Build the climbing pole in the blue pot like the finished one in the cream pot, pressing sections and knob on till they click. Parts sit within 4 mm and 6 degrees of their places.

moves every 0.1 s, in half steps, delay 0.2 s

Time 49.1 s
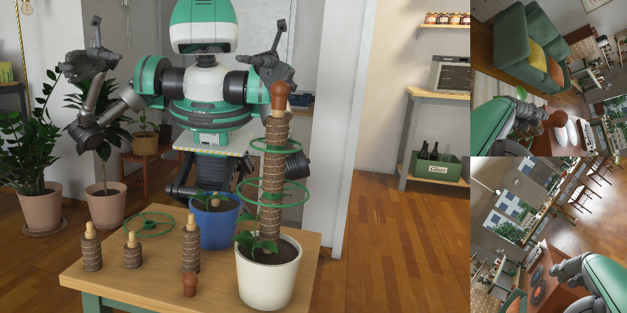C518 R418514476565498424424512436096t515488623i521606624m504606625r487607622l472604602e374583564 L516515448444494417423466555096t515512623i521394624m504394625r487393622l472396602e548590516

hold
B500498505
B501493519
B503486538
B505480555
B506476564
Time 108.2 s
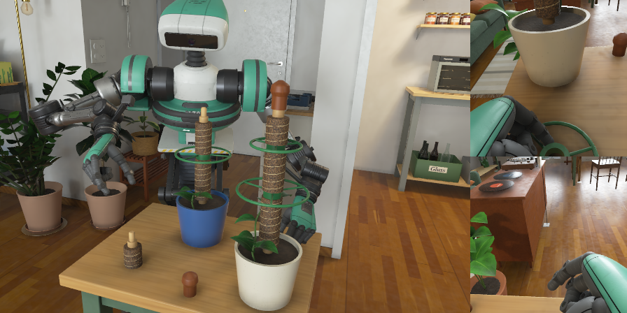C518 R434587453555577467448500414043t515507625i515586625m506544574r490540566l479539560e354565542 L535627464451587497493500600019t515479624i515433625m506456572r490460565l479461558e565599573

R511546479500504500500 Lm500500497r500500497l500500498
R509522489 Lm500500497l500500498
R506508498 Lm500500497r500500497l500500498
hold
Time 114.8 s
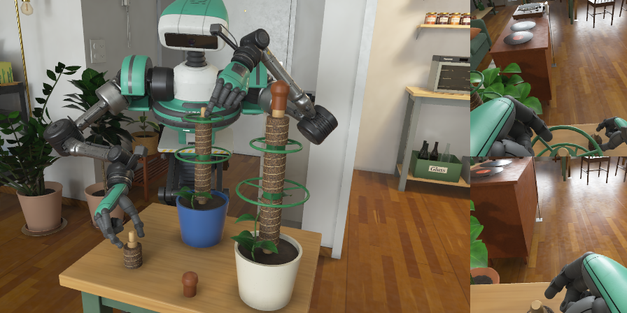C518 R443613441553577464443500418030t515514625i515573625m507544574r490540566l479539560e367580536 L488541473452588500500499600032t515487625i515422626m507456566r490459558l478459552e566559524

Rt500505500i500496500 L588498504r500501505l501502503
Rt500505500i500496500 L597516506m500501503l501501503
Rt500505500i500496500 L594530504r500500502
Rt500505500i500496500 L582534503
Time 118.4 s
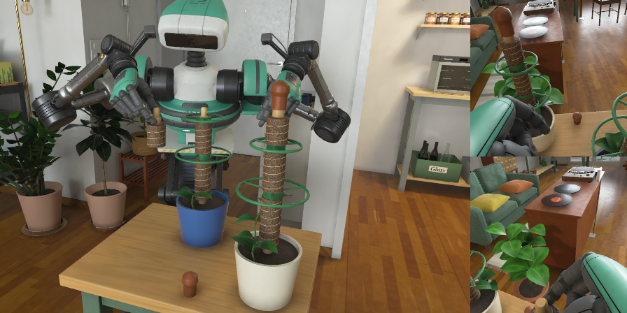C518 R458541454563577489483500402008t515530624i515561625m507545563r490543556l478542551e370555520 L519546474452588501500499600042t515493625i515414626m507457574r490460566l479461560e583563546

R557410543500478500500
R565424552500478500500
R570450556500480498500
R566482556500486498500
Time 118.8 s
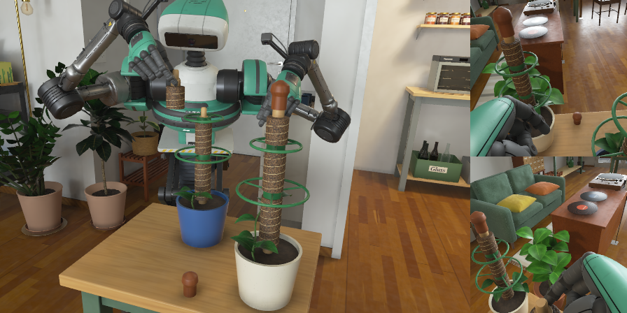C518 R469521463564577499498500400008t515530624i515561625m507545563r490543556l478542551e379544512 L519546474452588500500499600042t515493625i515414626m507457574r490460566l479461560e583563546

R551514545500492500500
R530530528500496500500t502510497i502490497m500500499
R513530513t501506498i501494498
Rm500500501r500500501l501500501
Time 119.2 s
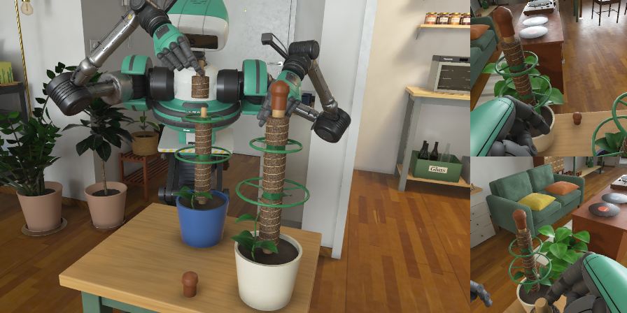C518 R481519473564577504507500400008t515530624i515561625m507545563r490543556l478542551e387540509 L520546475452588500500499600042t515493625i515414626m507457574r490460566l479461560e583563546

hold
Rr500499501
hold
R500502500
R502506502502500500500
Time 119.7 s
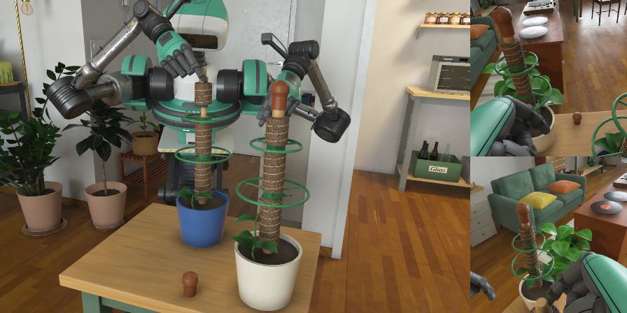C518 R482522474564577505508500400009t516529624i516561625m507545564r490543557l479542551e387543509 L519546474452588500500499600042t515493625i515414626m507457574r490460566l479461560e583563546

R502510502
R502512502502500500500
R500512500
R500512500
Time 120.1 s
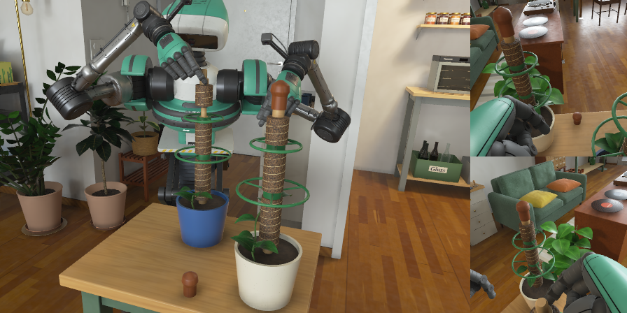C518 R483523474564577506508501400009t516529624i516562625m507545564r490542557l479542552e387544509 L519546474452588500500499600042t515493625i515414626m507457574r490460566l479461560e583563546

R500510500
R500510502
R498510502
R498512502
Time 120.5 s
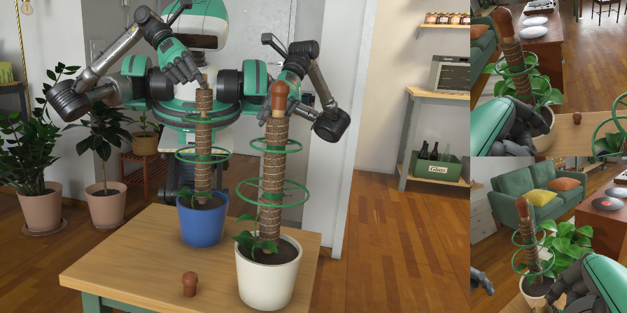C518 R483526474564576506508501400009t516529624i516562625m507545564r490542557l479542552e386545509 L519546474452588500500499600042t515493625i515414626m507457574r490460566l479461560e583563546

R500512500
R500510500
R500510500
R500510500
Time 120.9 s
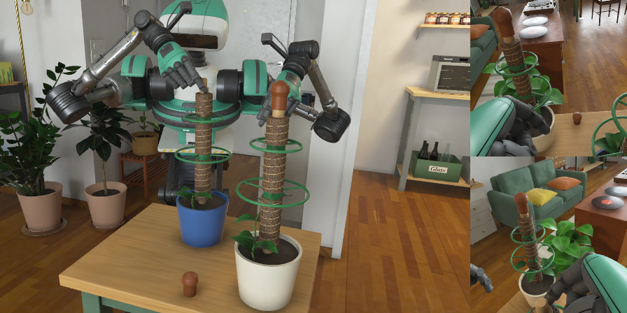C518 R483529474564577506508501400009t516529624i516562625m507545564r490542557l479542552e385547510 L519546474452588500500499600042t515493625i515414626m507457574r490460566l479461560e583563546

R500512500
R500512500
R500498500t500508498i501492498
Rt500509498
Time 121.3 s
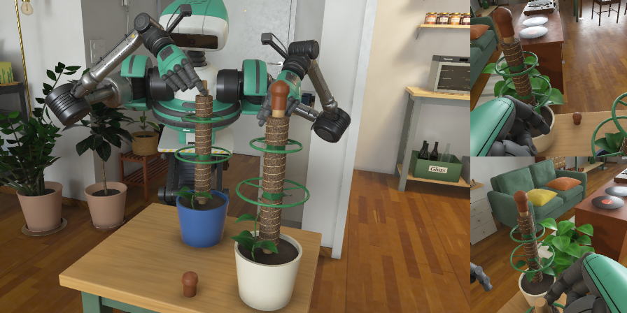C518 R482530474565576505508501400009t516529624i516561625m507545564r490542557l479542552e385548510 L519546475452588500500499600042t515493625i515414626m507457574r490460566l479461560e583563546

Rm500500499r500501499
Ri501491497
R500500502l500500499
hold
R500502500t500507499i501494499
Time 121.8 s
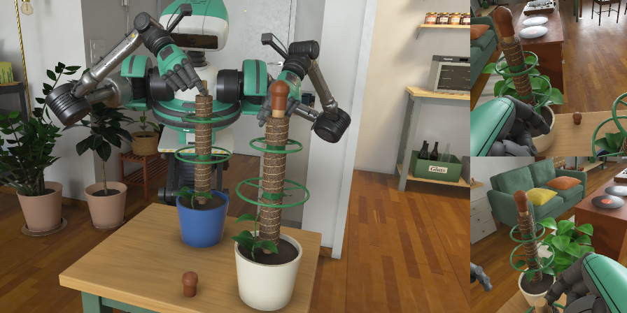C518 R482530474564577506508501400009t516529624i516561625m507545563r490543556l479542552e385548510 L519546474452588500500499600042t515493625i515414626m507457574r490460566l479461560e583563546

R502510500502500502500m500500501l500500501
R502518500r499499501
R504526500504500504500t500508498i501493498
R504532498t499510497i501491497r499500500
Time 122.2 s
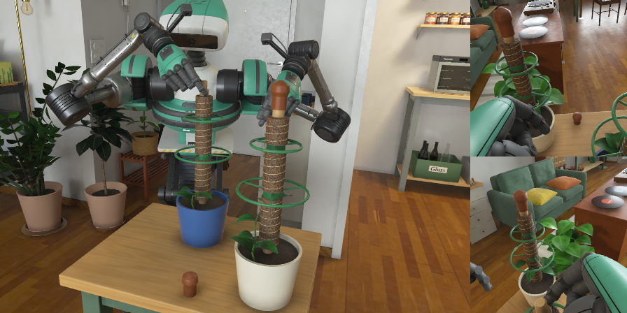C518 R483530474564577506508501400009t517529625i516561625m507545563r490543556l478542551e385548510 L519546475452588500500499600042t515493625i515414626m507457574r490460566l479461560e583563546

R506536498t499512497i501490497m500500499l500500499
R508538498t499514496i501488496r500501499
R508538498506500506500t499515496i501487496
R508534498t499516495i501486495
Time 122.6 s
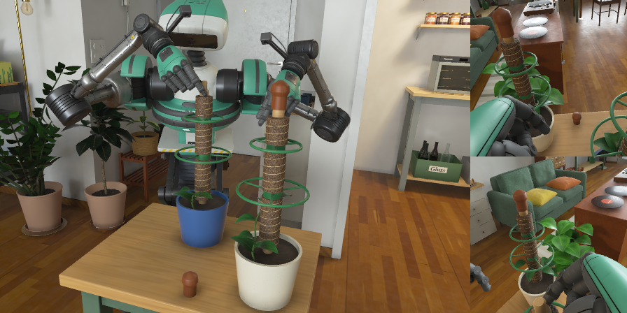C518 R482530474565576506507501400009t518529624i517561625m507545563r489543557l478542551e385549510 L519546475452588500500500600042t515493625i515414626m507457574r490460566l479461560e583563546

R508524499504500506500
R506514502502500502500
R504504502500498500500
R502496502
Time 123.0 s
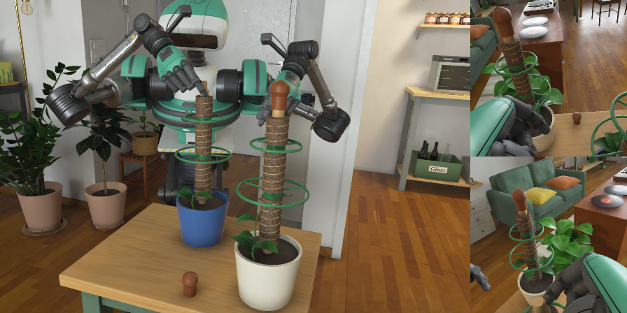C518 R482530474564577506507501400009t518529624i517560625m507545563r490543556l478542551e385549510 L519546475452588500500499600042t515493625i515414626m507457574r490460566l479461560e583563546

R502494502500500500500
hold
Rt501511497i501491497
Rt501512497i501489497
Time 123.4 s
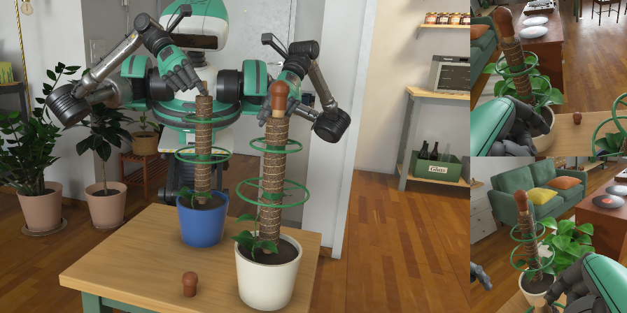C518 R483530474564576506508501400008t516529624i516561625m507545563r490543556l478542551e385548510 L520546474452588500500499600042t515493625i515414626m507457574r490460566l479461560e583563546

Rt502514496i502487496
Rt502516496i502485495
R500498502t502511497i502490496
Rt500503499i500497499
Rt500499500i500501500
Rt500498500i500501500
R498496500t500498500i500502500
R488486499t500497500i500502500
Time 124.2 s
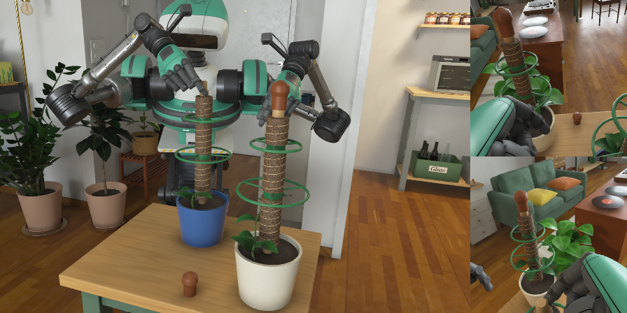C518 R483530474565576506508501400010t515528624i515563625m507545563r490543556l478542551e385548510 L519546474452588500500499600042t515493625i515414626m507457574r490460566l479461560e583563546

R478476497t500494500i500507500m500500502r500499502l500499501
R470470496t500489500i500512500m500499505r500498503l501499504
R463472488t500485500i500517500m499499506r500498507l501497504
R454488469500502500500t500482500i500518500m499500506r500500504l501499505
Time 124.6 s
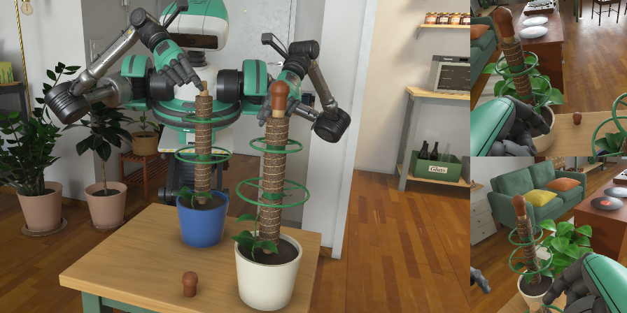C518 R480526474565576506508501400017t515524624i515567625m507545564r490543557l478541551e384547510 L520546474452587500500499600042t515493625i515414626m507457574r490460566l479461560e583563546

R449512447t500484500i500517500m499500506r500500503
R450544433500504500500m500500505r500500502l500500503
R457570427500506500500r500500502
R470586430500508498500m500500502r500500502e475542522
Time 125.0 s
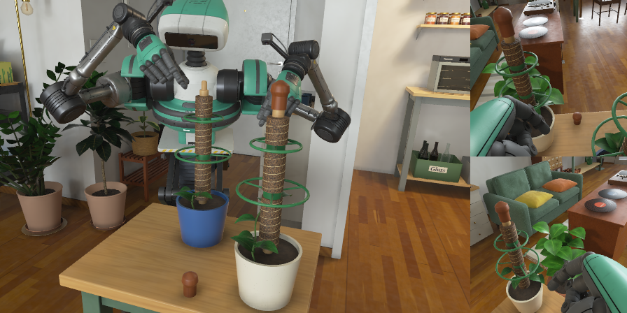C518 R470525466565576505507501400047t515505624i515589625m506544571r490542562l478540557e380547512 L520546475452587500500499600042t515493625i515414626m507457574r490460566l479461560e583563546

R478592433500508498500r500500502l501500502
R482598437498508498500
R486600441498508500500r500499501
R490602442500508500500r500499501
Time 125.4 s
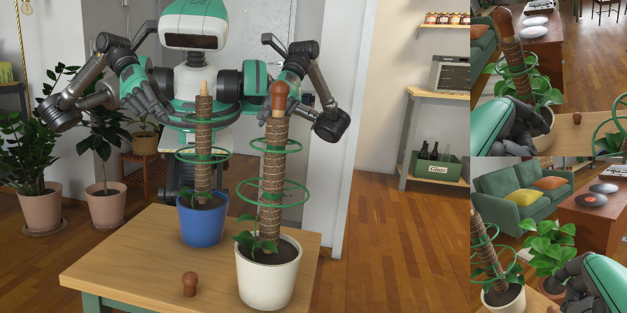C518 R464543452566575502502501400051t515501624i515592625m506544574r490541565l478539559e376555516 L519546474452588500500499600042t515493625i515414626m507457574r490460566l479461560e583563546

R495600444500508498500
R497602444500508498500
R497602444498508498500e512532507
R499602446498508500500
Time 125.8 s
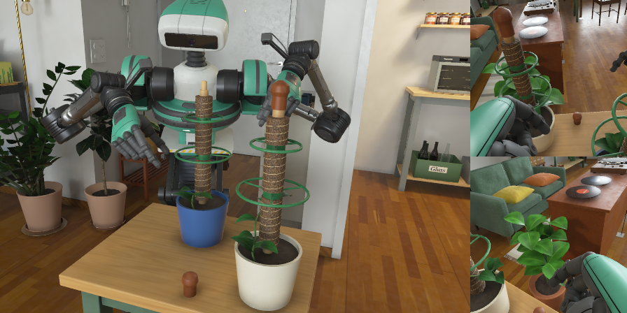C518 R462564440566575499497501400051t515501624i515592625m506544574r490540566l479539560e376564519 L519546474452588500500499600042t515493625i515414626m507457574r490460566l479461560e583563546

R501602446500508500500
R507602445500508498500
R511600445498508498500
R517596451
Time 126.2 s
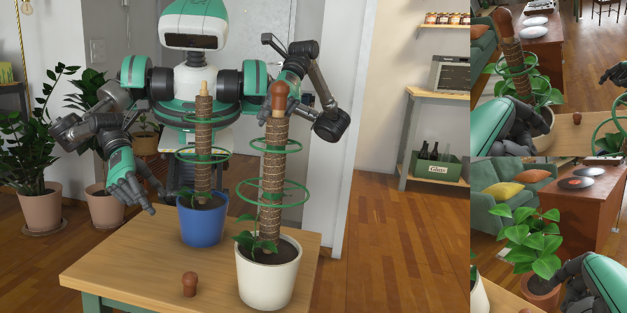C518 R462585428566575495492501400051t515501624i515592625m506544574r490540566l479539560e380571520 L519546475452588500500499600042t515493625i515414626m507457574r490460566l479461560e583563546

R521588459500506500500
R526566472
R525542486
R516518495
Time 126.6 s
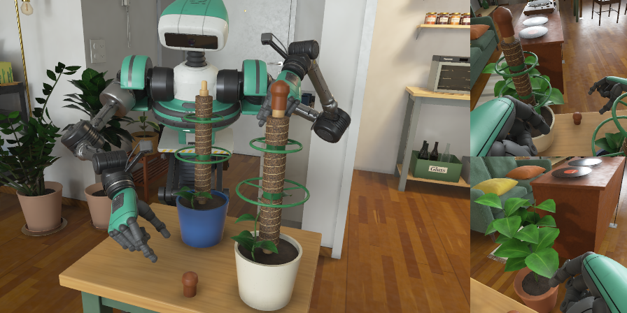C518 R466605418567574493488501401051t515501624i515592625m506544574r490540566l479539560e389576518 L519546474452588500500499600042t515493625i515414626m507457574r490460566l479461560e583563546

R506504500
hold
hold
hold
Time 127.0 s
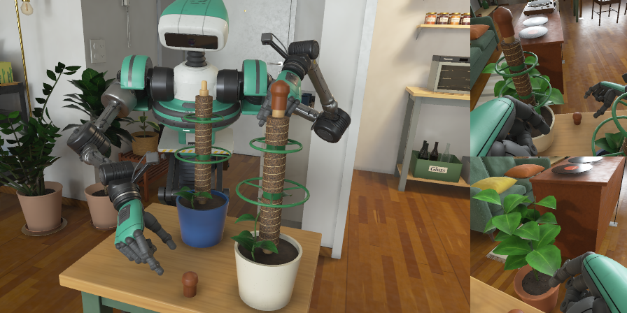C518 R468608417567574492488501401051t515501624i515592625m506544574r490540566l479539560e394578518 L519546474452588500500499600042t515493625i515414626m507457574r490460566l479461560e583563546

R502500500t500501500i500499500
R514512497t500505500i500494500
R526524496
R538536496500500498500t500505500i500494500e532502494
R540540496t500505500i500494500
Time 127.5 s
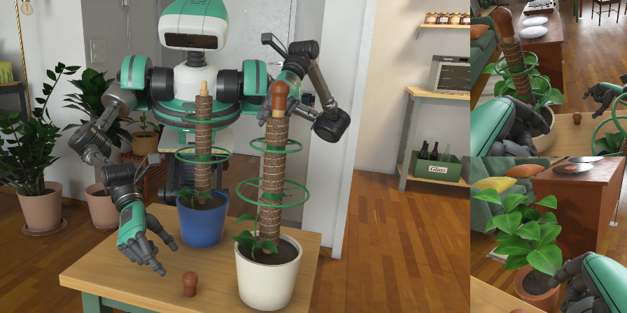C518 R470610417567574492488501401047t515504624i515588625m506544574r490540566l479539560e395578518 L519546475452588500500499600042t515493625i515414626m507457574r490460566l479461560e583563546

R536536496t500505500i500495500
R528528496t500504500i500495500
R520522497t500504500i500495500
R516518499t500504500i500495500
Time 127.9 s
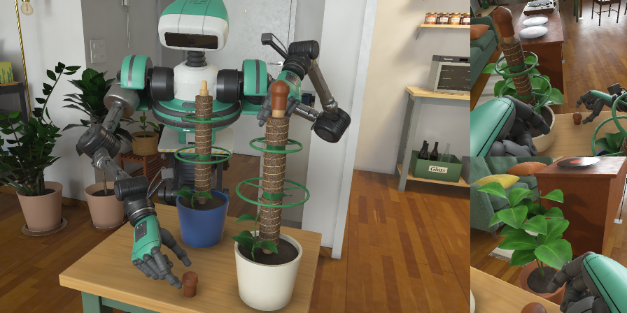C518 R478617416567574492488501401038t515510624i515582625m506544574r490540566l479539560e402579516 L519546474452588500500499600042t515493625i515414626m507457574r490460566l479461560e583563546

R510510499i500495500
Rt500504500i500495500
Rt500504500i500495500
R498498500500498500500t500504500i500495500
